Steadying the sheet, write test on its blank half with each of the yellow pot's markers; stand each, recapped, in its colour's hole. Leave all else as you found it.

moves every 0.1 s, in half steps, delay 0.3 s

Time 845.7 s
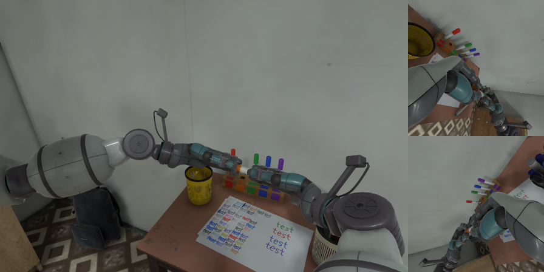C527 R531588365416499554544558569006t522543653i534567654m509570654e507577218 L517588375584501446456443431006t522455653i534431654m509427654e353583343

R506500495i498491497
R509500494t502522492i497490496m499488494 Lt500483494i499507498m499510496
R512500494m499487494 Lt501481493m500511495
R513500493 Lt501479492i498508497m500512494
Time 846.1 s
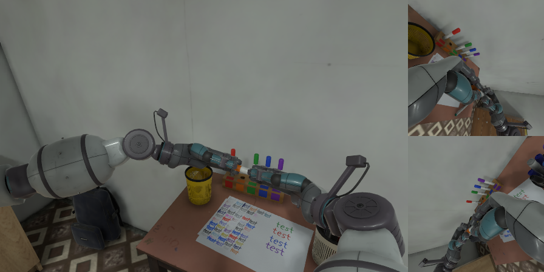C527 R531588365416499554544557569004t522544653i534566654m509570654e507577218 L517588375584501446456443431005t522455653i533431653m509427654e353583343

R513500493 L496500505
R514500491
R520500487
R525500484
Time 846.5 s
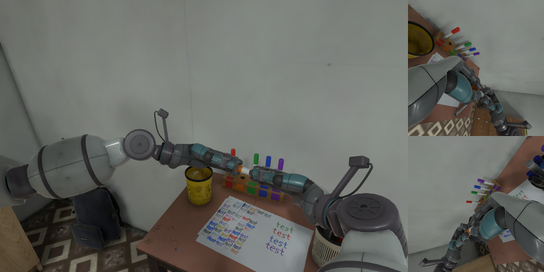C527 R532588364416499554544557569003t522544653i533565654m509570655e507577217 L517588374584501446456443431004t522454653i534433654m509427654e353583342

R525500484 Lt499486495i499504499m500509496
R529500482
R529500482 Lt499486496
R525500484
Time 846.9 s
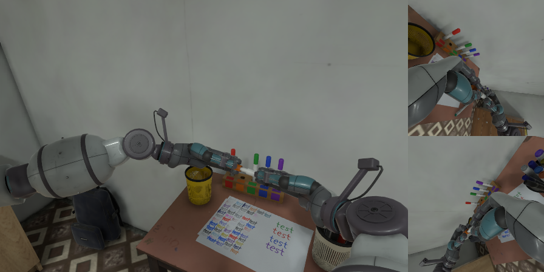C527 R535588362416499554544558569003t522544653i533565654m509570655e508576217 L517588375584501446456443431003t522454652i534433653m509427654e353583343

R517500491
hold
hold
hold
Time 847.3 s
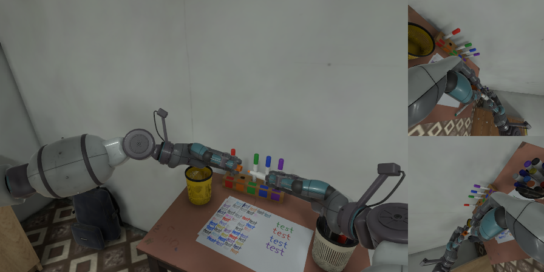C527 R541588359416499554544558569003t522544653i533565654m509570655e510575215 L517588375584501446456443431004t522454653i534433654m509427654e353583343

R500502500499496494500t501518494i499493498m499489495 L501506498t499489496i499502499m499508497
R503506500498494489500t500515495i499495498m500491495 L501514498504500501500t499491497i499501499m499507497
R508510503499490482500t500513496m500492496 L503526500509500504500t499492497
R508514503499486474500t500512496i499496498 L503536500512498507500t499493498m500506498
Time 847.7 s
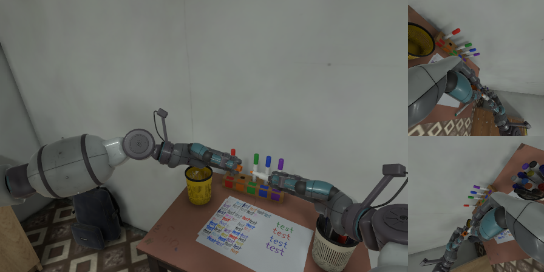C527 R542588358416499554544557569003t522544653i533565654m509570655e511575215 L517588375584501446456443431004t522454653i534433654m509427654e353583343

R509514504499484469500t499511497i499497499m499492497 L504542498514498508500t499494498i500501500
R509516504500482467500t499510497m499493497 L504544498516498509500
R508516503500482467500i499497499 L504542498516498509500t499494498
R508516503498482466500t499509497 L504544498516498509500
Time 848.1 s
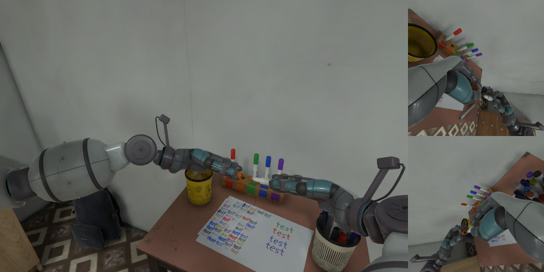C527 R543591359412513546546551573003t522544653i534566654m509570655e515573217 L517595375585507447459446427005t522455653i533432654m509427654e353584342

R505516504499482464500 L505544496516498509500t499495499
R502516504499482464500i499497499 L505544496516498509500t499494498
R498518503500484467500m500493497 L504546498513496510500t499495499i499500500e512506481
R498516503500484467500 L504546498514496508500e512508481
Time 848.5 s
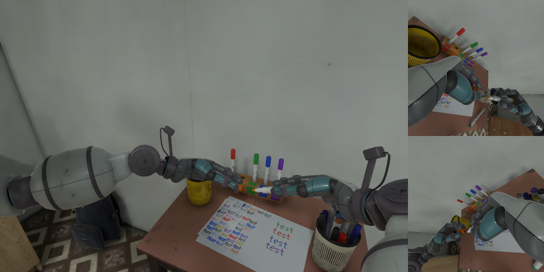C527 R545596359413535535547539579004t522544653i534566654m508570655e520569220 L518605374584519449463452420005t522455653i534432654m509427655e355585339

R498518503498482466500 L505544496516498509500e513508477
R498520503498482466500 L504548495516498509500
R498514503500482467500 L507540498516498509500
R494520501500484467500 L504546495516498509500t499493498i500501500
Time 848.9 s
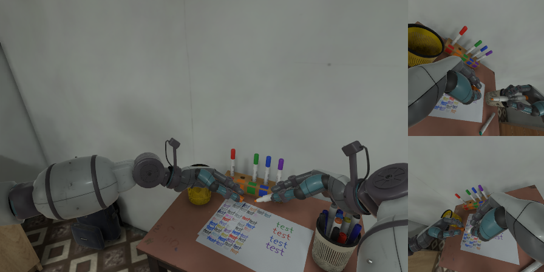C527 R545600359421556524545527585004t522544653i534566654m508570655e524567222 L519615374583529453467459415006t521456653i533432654m509427655e358586335

R490524500500484467500 L504546495516498509500t499494498
R487522500498482466500 L505544496516496509500
R487524500498482466500 L504544498516496509500t499493497
R488524499500482467500 L505546496514498508500t499494498
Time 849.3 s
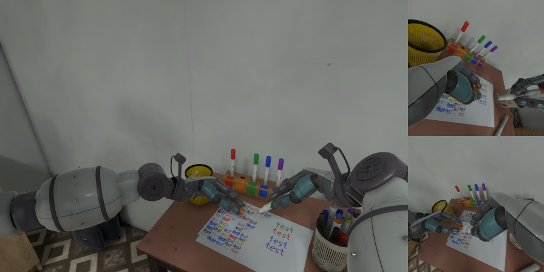C527 R545605359434574514539517590004t522544653i534566654m508570655e526565222 L520625373581540458470467411006t521455653i533432654m509427655e361588330

R488526499500482467500 L504544498512498507500i500500499
R487526500500482467500 L504536498511498506500
R486528499500482467500t499508498 L501532498506498505500t499495499
R484530498500484467500 L501526498i500500501
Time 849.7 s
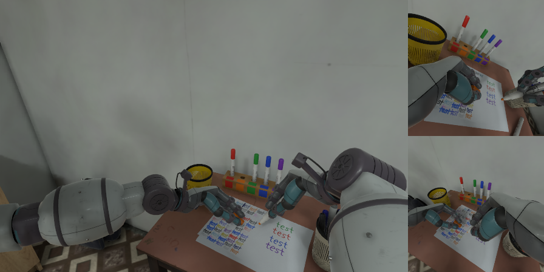C527 R543611358453588506530509595004t522544653i534566654m508570655e528564222 L521635373579549464473474407005t522455653i533432654m509427655e365590323

R481532495498484466500 L500520500502500501500
R482534494498482466500 L499516502
R484534495500482467500i500498499 L499512502
R484536495500484470500 L500510500
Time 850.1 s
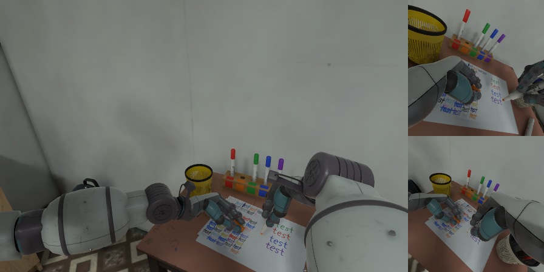C527 R541618358475597502519503598004t522544653i533566654m508570655e527564220 L521642373578552466475477406006t521456653i534431654m509427655e368590320

R488536496500488477500 L501508498
R492534497499492484500m500493496 L500506500t501492498i499503499m500504499
R496528499500496490500 L500506500
R497520500 L500508500
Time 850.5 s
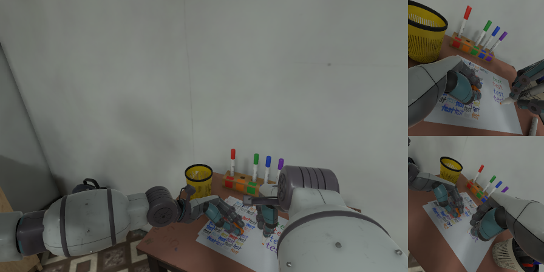C527 R538626357498600500507500600004t522544653i534566654m508570655e526565219 L521644373578553467475478406006t521456653i534431655m509427655e369590320

R500510500t498506498i499500500m500495498 Lt500490497i499504498m500505498
Lt500489497
hold
Ri500499500
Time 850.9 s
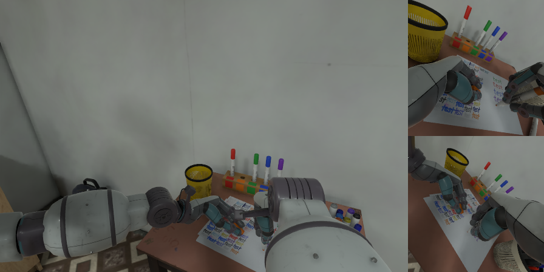C527 R538631357504600500505500600004t522544653i534566654m509570654e524566218 L521644373578553467475478406006t522456654i533432655m509428654e369590320

hold
hold
hold
R503498502
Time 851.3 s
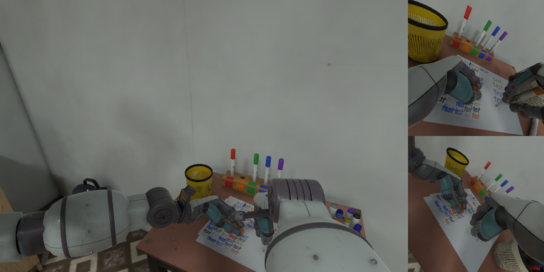C527 R537631356504600500505500600005t522544653i534567654m509570655e524566218 L521644373578553467475478406005t522456654i533432654m509428654e369590320

hold
hold
hold
R499508502t499509497i499497499m499492496
R496514502500500503500t499510497m499491496
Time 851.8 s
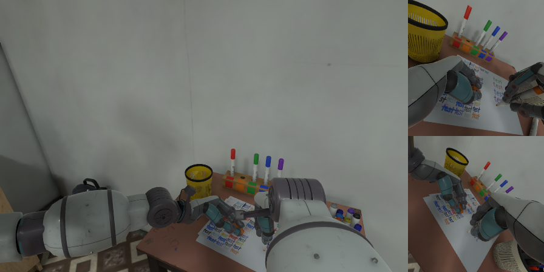C527 R538631357504600500505500600005t522543653i534566655m509570655e524566218 L521644373578553467475478406005t522456654i533432654m509428654e369590320

R497512500
R502506501500500500500t499510497i499497499
hold
Rt499512497i499496499
Rt499514496m500491496
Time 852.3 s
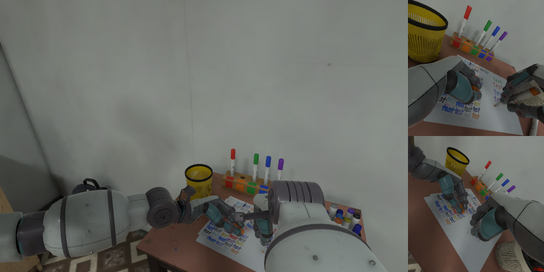C527 R537632357503600500505500600004t522544653i534566654m508570654e523567219 L521644373578553467475478406005t522456654i533432654m509428654e369590320

Rt500515495i499495498m500490495
R501504498
R509504494 L500504500
R517502491t499515495
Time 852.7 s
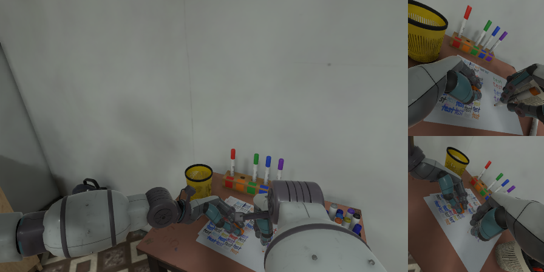C527 R537632357503600500505500600003t522544653i534566655m508570654e523567219 L521644373578553467475478406005t522456654i533432654m509428654e369590320

R514498491
R507494498
R500494510
R499496517
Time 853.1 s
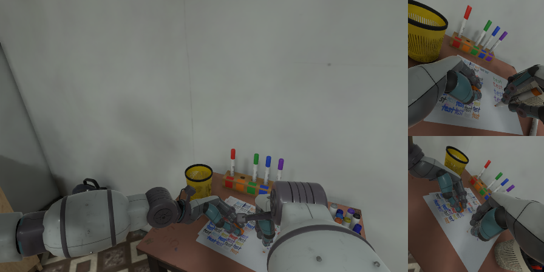C527 R539632356503600500505500600003t522544653i534565654m509570654e524566218 L521644373578553467475478406005t522456654i533432654m509428654e369590320

R499506514
R499510504
R496508492
R491504483
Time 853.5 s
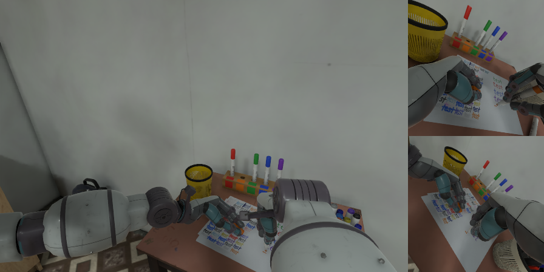C527 R539631357503600500505500600003t522544653i534565654m509570654e524566219 L521644373578553467475478406005t522456654i533432654m509428654e369590320

R489504479
R489504482
R493504487
R497504490
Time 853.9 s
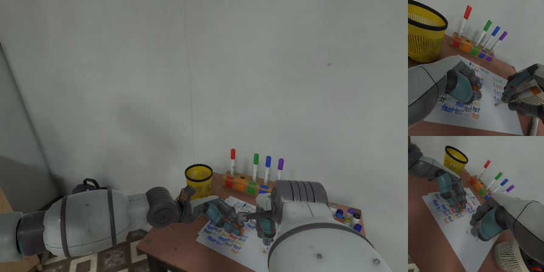C527 R538632356503600500505500600003t522544653i534565654m509570654e524566218 L521644373578553467475478406005t522456654i533432654m509428654e369590320

R503504492
R506502495
R504498498
R503494500
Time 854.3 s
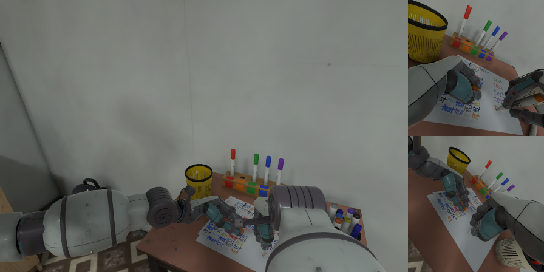C527 R537632353504600500505500600003t522544653i534565654m509570654e523566215 L521644373578553467475478406005t522456654i533432654m509428654e369590320

R509494504
R515498507
R511506506
R504510501
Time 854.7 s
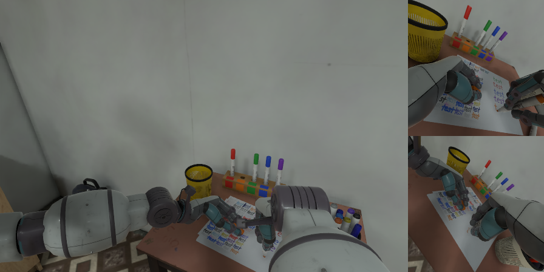C527 R538632353503600500505500600003t522544653i534565654m509570654e524566215 L521644373578553467475478406005t522456654i533432654m509428654e369590320

R509508494
R514504491
R514504495
R508504503
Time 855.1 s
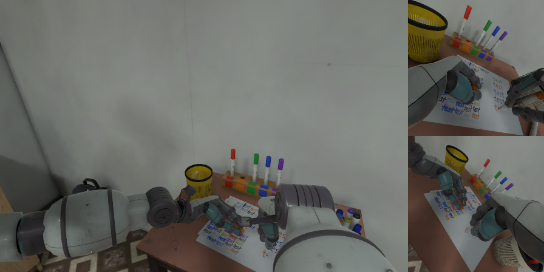C527 R540632354503600500505500600003t522544653i534565654m509570654e524565216 L521644373578553467475478406005t522456654i533432654m509428654e369590320

R500504510
R494504511
R492504507
R492504501
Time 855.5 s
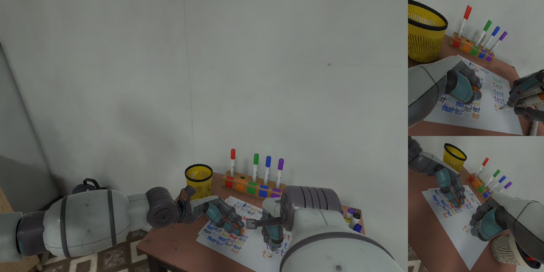C527 R542632353503600500505500600003t522544653i534565654m509570654e525565216 L521644373578553467475478406005t522456654i533432654m509428654e369590320

R491504496
R489504492
R493504490
R496504489
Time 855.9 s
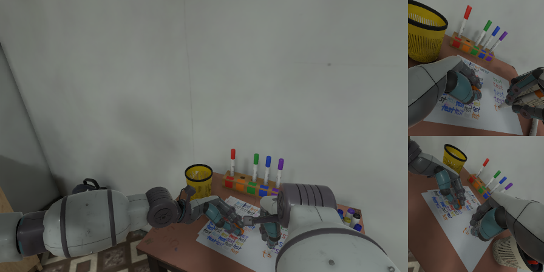C527 R541632354503600500505500600003t522544653i534565654m509570654e525565217 L521644373578553467475478406005t522456654i533432654m509428654e369590320

R500504490
R503504490
R506504492
R506502495
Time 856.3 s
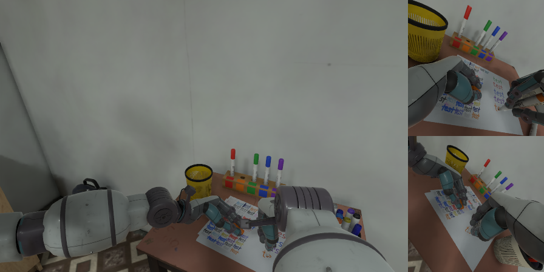C527 R539632353504600500505500600003t522544653i534565654m509570654e524565215 L521644373578553467475478406005t522456654i533432654m509428654e369590320

R505498496
R501494498
R500494500
hold
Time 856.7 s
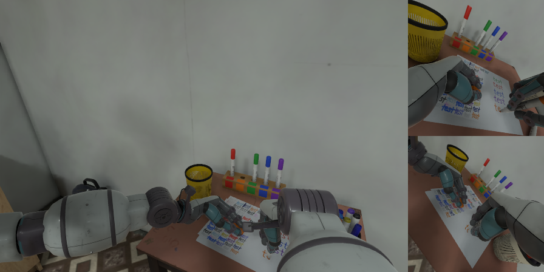C527 R540632351504600500505500600003t522544653i534565654m509570654e525565213 L521644373578553467475478406005t522456654i533432654m509428654e369590320

hold
hold
hold
Rm499489494
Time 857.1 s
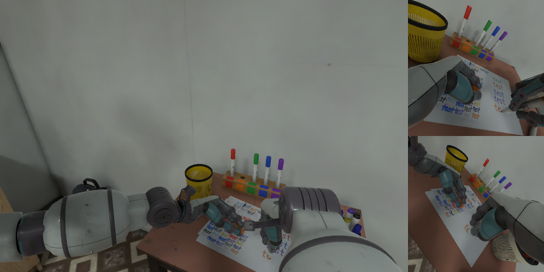C527 R541631351503600500505500600003t522544653i534565654m509570654e525564213 L521644373578553467475478406005t522456654i533432654m509428654e369590320

R500502500
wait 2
R498502499
hold
R503502500
R519500502
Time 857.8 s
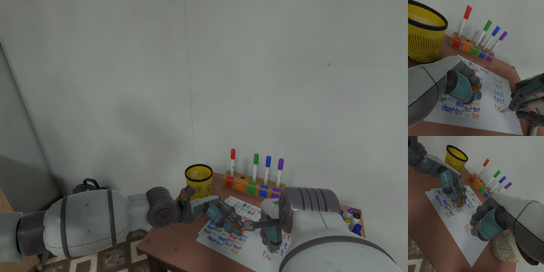C527 R541632351503600500505500600003t522544653i534565654m509570654e525564213 L521644373578553467475478406005t522456654i533432654m509428654e369590320

R532502504
R528506503
R510510503
R499508504
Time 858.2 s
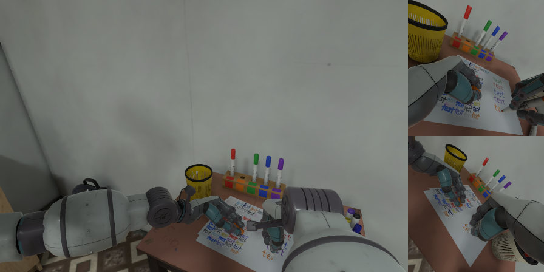C527 R543632351504600500505500600003t522544653i534565654m509570654e526564213 L521644373578553467475478406005t522456654i533432654m509428654e369590320

R494506505
R489504504
R489506502
R492506497
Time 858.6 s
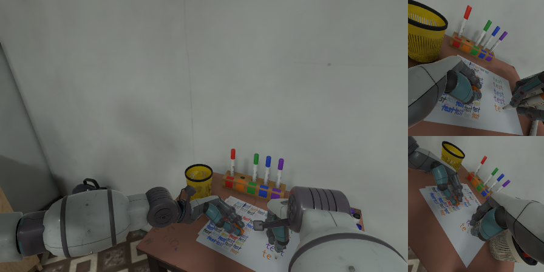C527 R545633352503600500505500600003t522544653i534565654m509570654e526563215 L521644373578553467475478406005t522456654i533432654m509428654e369590320

R496504492
R501504488
R506506489
R504504491
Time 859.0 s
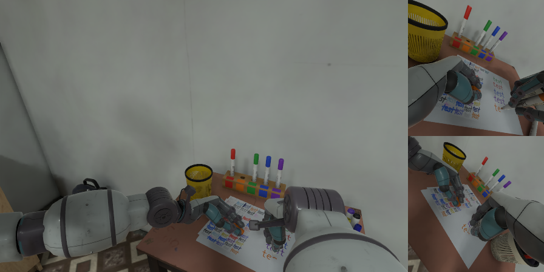C527 R543633352504600500505500600003t522544653i534565654m509570654e526564215 L521644373578553467475478406005t522456654i533432654m509428654e369590320

R500504490
R493506492
R490506497
R488504503
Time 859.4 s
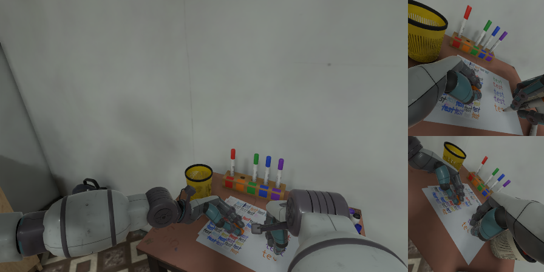C527 R544633350504600500505500600003t522544653i534565654m509570654e526563213 L521644373578553467475478406005t522456654i533432654m509428654e369590320

R491504506
R496500505
R503496502
R524496508
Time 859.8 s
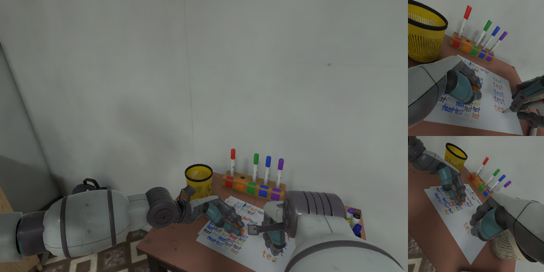C527 R542633350504600500505500600003t522544653i534565654m509570654e525564212 L521644373578553467475478406005t522456654i533432654m509428654e369590320

R543498513
R534504511
R513510503
R496508492
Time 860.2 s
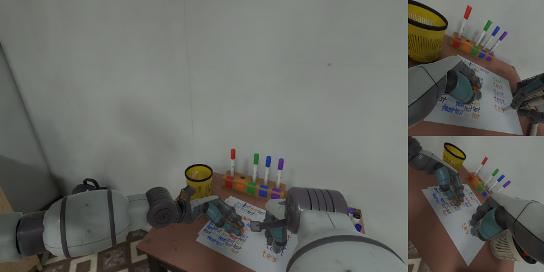C527 R545632351504600500505500600003t522544653i534565654m509570654e526563214 L521644373578553467475478406005t522456654i533432654m509428654e369590320

R491504483
R487506480
R489506482
R492504484
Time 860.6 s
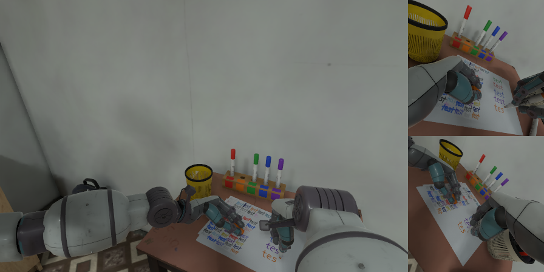C527 R548633351503600500505500600003t522544653i534565654m509570654e528563215 L521644373578553467475478406005t522456654i533432654m509428654e369590320

R496504489
R502506494
R505504496
R504500498
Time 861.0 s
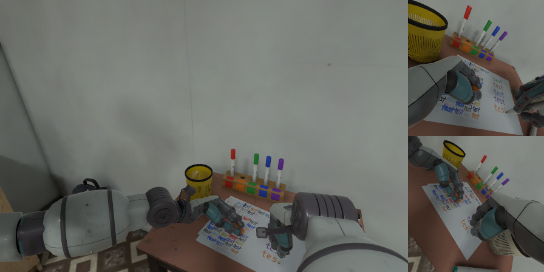C527 R546633348504600500505500600003t522544653i534565654m509570654e527562211 L521644373578553467475478406005t522456654i533432654m509428654e369590320

R502496501
R499494514
R498496529
R497506523
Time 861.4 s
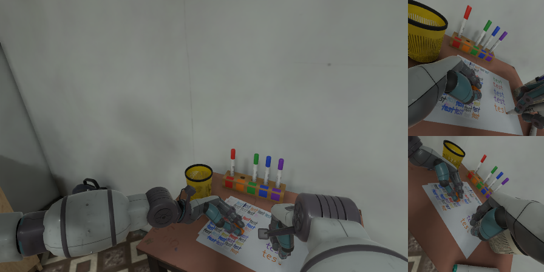C527 R546632347503600500505500600003t522544653i534565654m509570654e527562210 L521644373578553467475478406005t522456654i533432654m509428654e369590320

R500510510
R509508494
R517504488
R513500490
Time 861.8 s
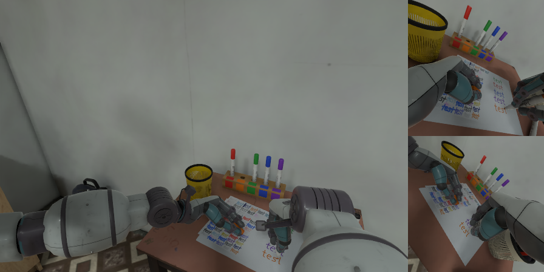C527 R546633351503600500505500600003t522544653i534565654m509570654e527563214 L521644373578553467475478406005t522456654i533432654m509428654e369590320

R504496495
R500496500
hold
hold
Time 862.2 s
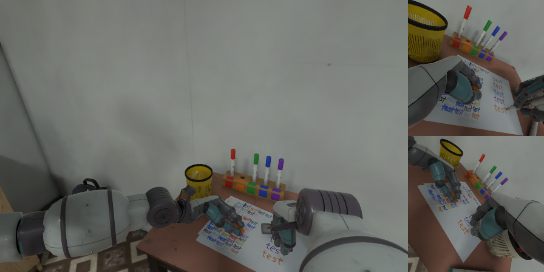C527 R548632350503600500505500600003t522544653i534565654m509570654e528562213 L521644373578553467475478406005t522456654i533432654m509428654e369590320

R500500500
Lt500488496i499504499m499506498
R500496500 L500502500t501483495i499507498m499508497
R500492500 L500500500t501483494
R502484501499502504500 L498498499t501483494e498500503
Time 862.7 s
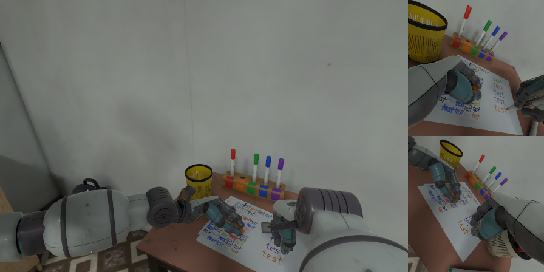C527 R548632350503600500505500600003t522544653i534565654m509570654e528562213 L521644373578553467475478406005t522456654i533432654m509428654e369590320

R503476502500504510500 L498494499m500509496e495500504
R505468506501510518500 L500490500t500489496i499504498m500507497e496500502
R507466508501514526500 L500486500498500499500e498498503
R508464509500516530500 L500480500497500498500e492498507
